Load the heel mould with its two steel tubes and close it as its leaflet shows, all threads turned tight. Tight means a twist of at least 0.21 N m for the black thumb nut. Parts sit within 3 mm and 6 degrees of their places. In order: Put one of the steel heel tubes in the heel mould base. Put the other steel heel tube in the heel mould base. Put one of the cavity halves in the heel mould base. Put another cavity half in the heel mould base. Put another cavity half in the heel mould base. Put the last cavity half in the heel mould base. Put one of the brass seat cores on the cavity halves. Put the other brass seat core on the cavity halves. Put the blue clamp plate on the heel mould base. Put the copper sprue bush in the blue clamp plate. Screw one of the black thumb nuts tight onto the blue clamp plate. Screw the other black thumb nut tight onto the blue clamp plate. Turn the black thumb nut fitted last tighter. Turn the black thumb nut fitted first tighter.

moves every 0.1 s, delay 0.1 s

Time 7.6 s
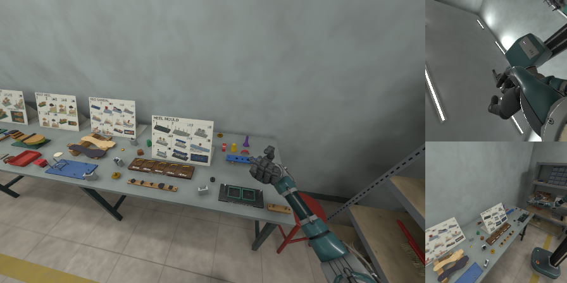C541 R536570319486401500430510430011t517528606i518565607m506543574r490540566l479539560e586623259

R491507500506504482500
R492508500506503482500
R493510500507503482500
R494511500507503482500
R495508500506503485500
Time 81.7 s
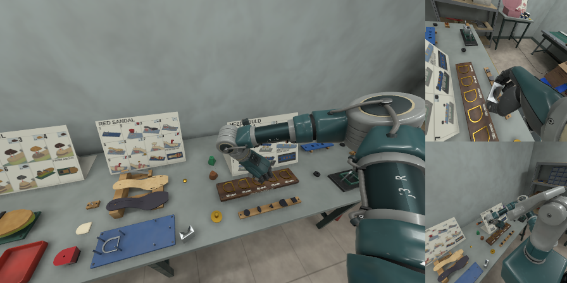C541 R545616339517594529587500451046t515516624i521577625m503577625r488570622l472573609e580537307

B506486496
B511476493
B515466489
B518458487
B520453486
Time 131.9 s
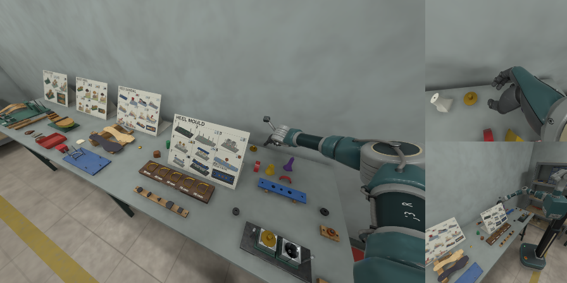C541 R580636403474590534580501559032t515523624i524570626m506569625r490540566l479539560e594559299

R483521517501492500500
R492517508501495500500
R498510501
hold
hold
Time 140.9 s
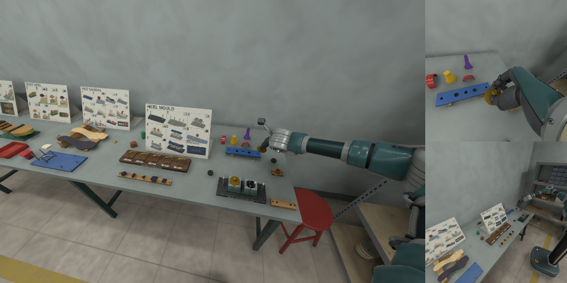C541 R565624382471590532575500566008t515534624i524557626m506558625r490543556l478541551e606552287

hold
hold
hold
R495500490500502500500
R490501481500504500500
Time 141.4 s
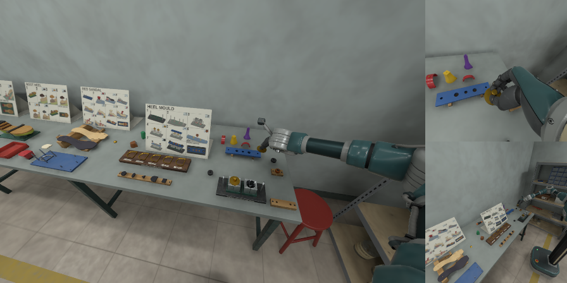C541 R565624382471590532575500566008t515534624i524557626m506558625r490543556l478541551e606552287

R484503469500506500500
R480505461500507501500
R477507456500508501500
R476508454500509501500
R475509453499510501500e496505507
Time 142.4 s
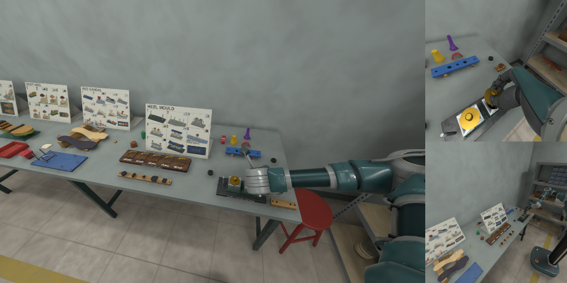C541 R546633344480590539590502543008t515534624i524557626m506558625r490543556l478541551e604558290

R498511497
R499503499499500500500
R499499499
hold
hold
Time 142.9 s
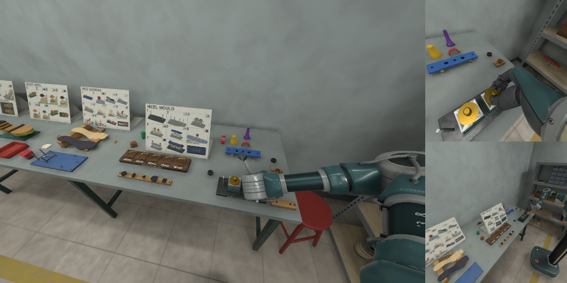C541 R545638342481590539591502540008t515534624i524557626m506558625r490543556l478541551e602561292

R499500499500500498500
R499500500500500496500
R500501500500500496500
R500501500500500496500
R499503499500500497500
R499504499
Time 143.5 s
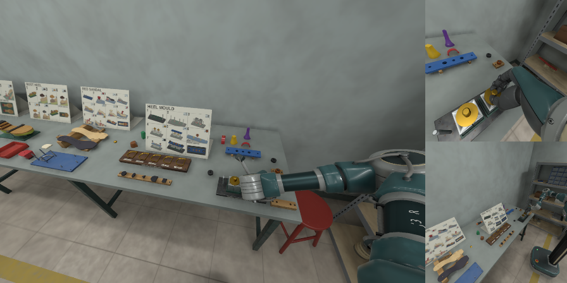C541 R545639342485591539591497541008t515534624i524557626m506558625r490543556l478541551e600562294

R500505499501500499500
R500504499
R499502498
hold
hold
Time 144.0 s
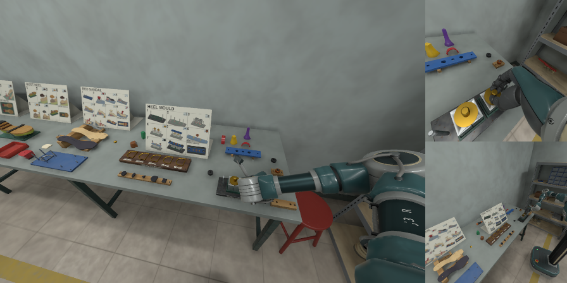C541 R545642342487591540591495541008t515534624i524557626m506558625r490543556l478541551e599563295

R499499499
R499500499t501508498i499494498m500496498
R499499499t500503499i500498499m500499499
Rt500499500i500501500m500501500
Rt500499500i500502500m500501500
Rt500498500i499502500m500502500
Rt500498500i500502500m500502500
R499497499t500495500i500507500m500506500r500499501l500499501
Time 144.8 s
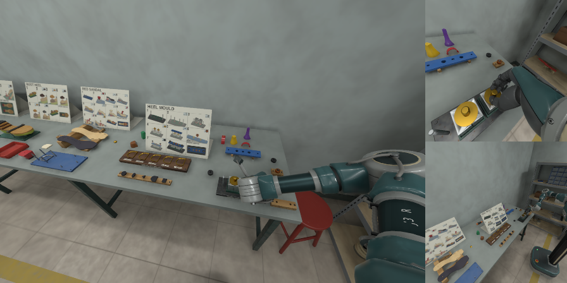C541 R545642342487591540591496541013t515532624i524559626m506560625r490543556l478541551e599563295

R499488499t500490500i500512500m500511500r500499502l501498503
R500480502499499499500t500485500i500516499m500515500r500498506l500499505
R501482516497493498500t500482500i500517499m500517500r500499504l500499504
R501489530494487498500t500482500i500517500m500517500r500499507
R501497540493483497500t500489500r500499505l500500503e501485500
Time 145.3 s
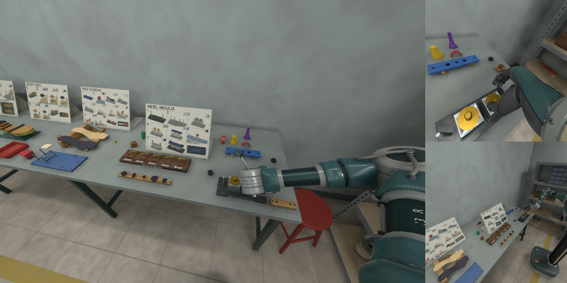C541 R546636347486592536588496547050t515514625i524579625m506579625r490541561l478539555e600560294

R501503543493482496500i500506500r500499503
R501507544494482495500r500500502l501501503
R501509543494482495500r500500501l501500502
R501509543495482494500
R501510543495482494500
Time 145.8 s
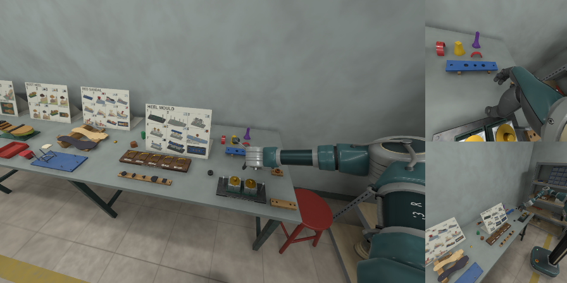C541 R546639369484597518568498573067t514506624i524588625m506587625r490540566l479540559e597555297

R501511543495482494500
R500511543496482493500
R500511542496482493500
R500511542496483493500
R500510540497484493500
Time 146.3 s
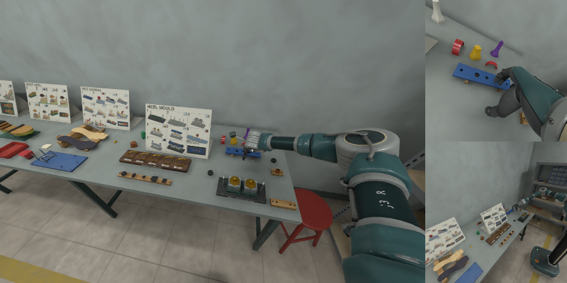C541 R548645392491599504541500591067t514506624i524588625m506587625r490540566l479539559e586557305

R500509536498484493500
R500507528499488494500
R500506518500492496500
R499503508500496498500
hold
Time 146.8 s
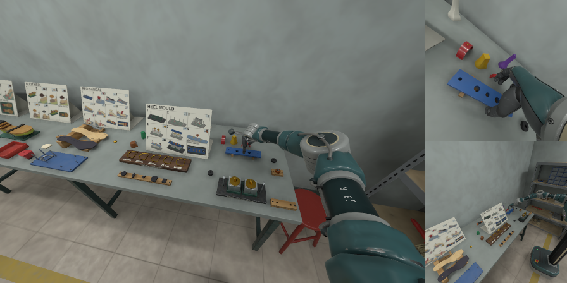C541 R548649407500600500520501598067t514506624i524588625m506587625r490540566l479539559e571564312

hold
R499500498
R499501498
R499506498
R499512498
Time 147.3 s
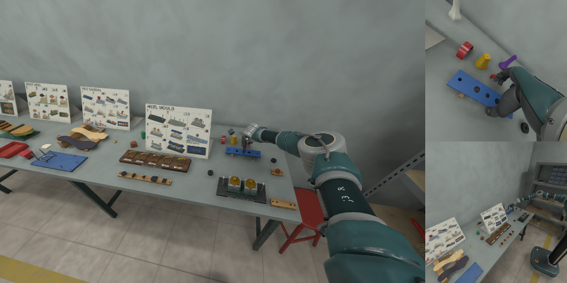C541 R548650408500600500519500598067t514506624i524588625m506587625r490540566l479539559e570565313

R499517499501500499500
R499519499
R499517498
R499513498
hold
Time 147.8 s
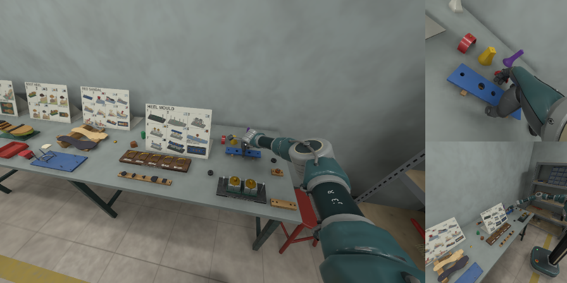C541 R548659408501600500519500598067t514506624i524588625m506587625r490540566l479539559e566571313

R499501498500500500500
hold
hold
R500500498t501503500i500497500m500497500
Rt501505500i500495500m500495500
Ri500495500m500495500
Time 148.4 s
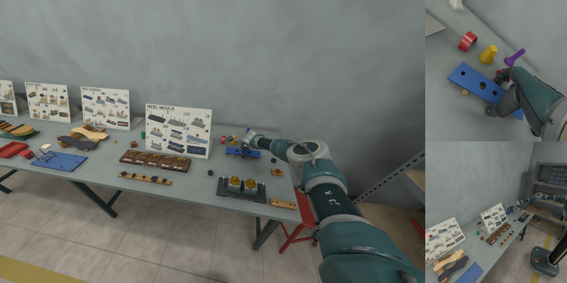C541 R549660408501600500519500598066t515506624i524587625m506587625r490540566l479539559e565572313

Rt500504500i500495500m500495500
Rt500504500i500495500m500495500
Rt500504500i500495500m500495500
Rt500504500i500495500m500495500
Rt500504500i501500500m500501500
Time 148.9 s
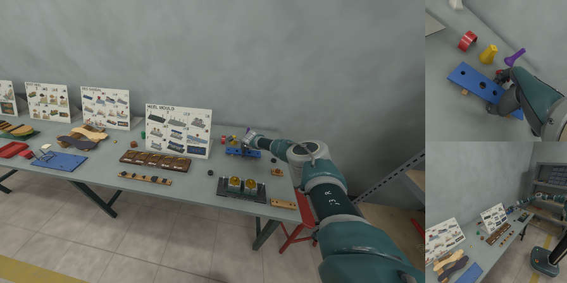C541 R549660408501600500519500598051t515513624i524579625m506579625r490540566l479539559e565572313

Ri500498500m500498500
Rt501515498i499493499m500493498r500500498l500500498
Rt502525495i498487498m500487497r500500497
Rt502528493i498485497m499486496l501500497
Rt502529493i499484497m499485496r500500497
Rr500500497l501501498
Rr500500497l500500498
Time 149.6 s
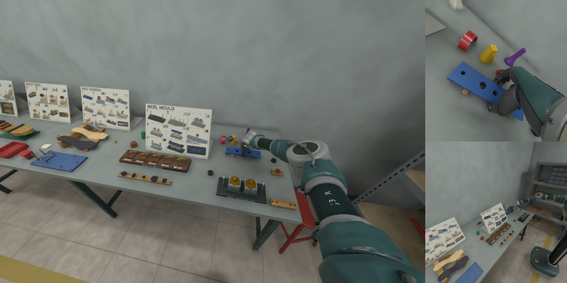C541 R549660408501600500519500598046t515516624i524577625m506577625r490540563l479539556e565572313

Rr500500497l500500498
hold
Rt502529493r500501497l500501498
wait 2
Rr499501498l500501498
hold
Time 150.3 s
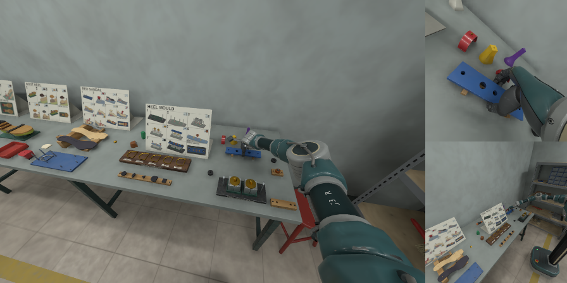C541 R549660408501600500519500598046t515516624i524577625m506577625r490541557l478541552e565572313

hold
R499489495r500502499
R498480491
R495473479
R492473465e530467492
R491474456e533468487
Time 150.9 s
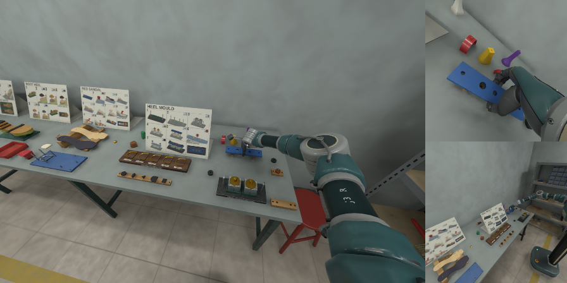C541 R548654404501600500520500598046t515516624i524577625m506577625r490543556l478542551e572565311

R490477452499500501500
R489481450
R489482450498499500500
R489482450
R489482451e520486484
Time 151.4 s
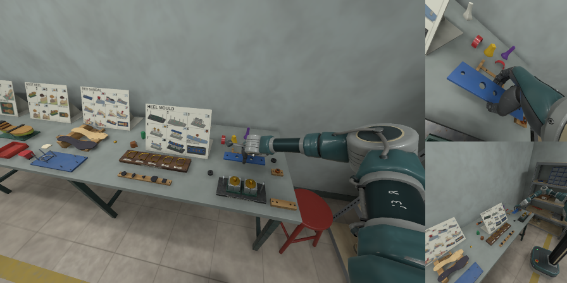C541 R543643380500600500519500598046t515516624i524577625m506577625r490543556l478542551e589552303

R490483453e517488485
R491485457e514491487
R493488466
R495491477
R496496488
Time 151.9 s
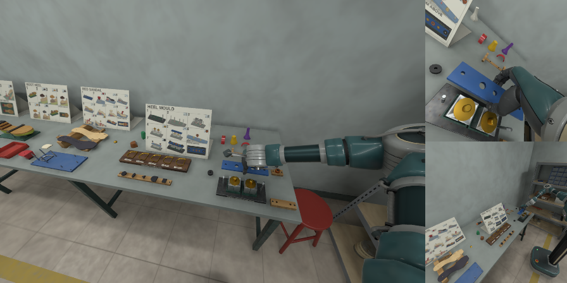C541 R539635357500600500519500598046t515516624i524577625m506577625r490543556l478542551e597547296

R498498496499500500500
hold
hold
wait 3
R499499500
hold
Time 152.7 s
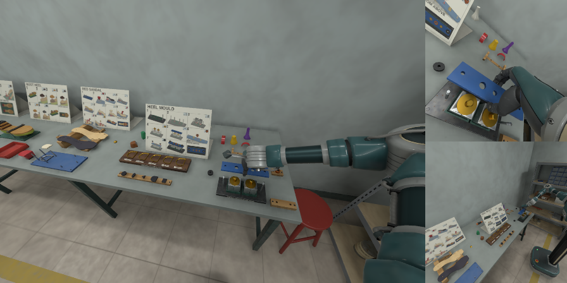C541 R538634355500600498519501598046t515516624i524577625m506577625r490543556l478542551e598547295

hold
hold
R497499492
R496499485
R495499479
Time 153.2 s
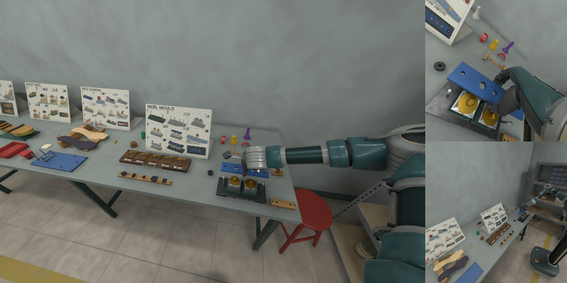C541 R538635353500600499519501598046t515516624i524577625m506577625r490543556l478542551e598547295

R495500477
R495502481499501499500
R496503487
R497502493
hold
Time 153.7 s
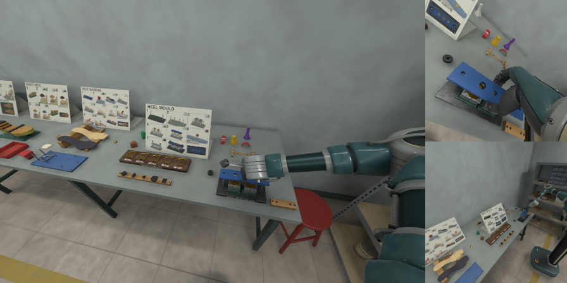C541 R536636345501600498520502598046t515516624i524577625m506577625r490543556l478542551e599548294

hold
hold
R499502499501499500500
R499505499502499500500
R500506499e504512497
R500504499e503513497
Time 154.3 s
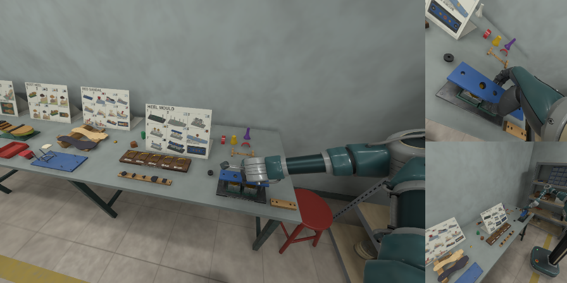C541 R536637345501600499519501598046t515516624i524577625m506577625r490543556l478542551e599549294

hold
R499499499501500500500
hold
hold
R499504499
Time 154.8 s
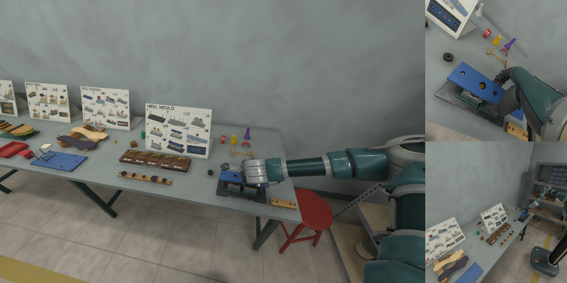C541 R536638345501600500519500598046t515516624i524577625m506577625r490543556l478542551e600552293

R499510499
R499512498
R499511498
R499506498
hold
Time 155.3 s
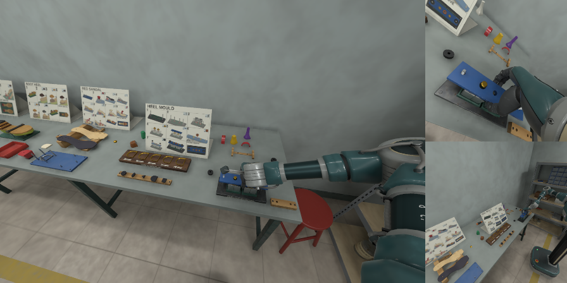C541 R536643344501600500519500598046t515516624i524577625m506577625r490543556l478542551e600554294

R499499499
hold
R499500499t501522495i498488498m500489497
R499499499t500508499i499496499m500496499
Rt500499500i500501500m500501500
Rt500499500i501501500
Rt500499500i501502500m500502500
Rt500498500i500502500m500502500
R499497499t500494500i500506500m500506500r500499501l500499501
R499491499t500491500i500509500m500509500r500499502l501497503
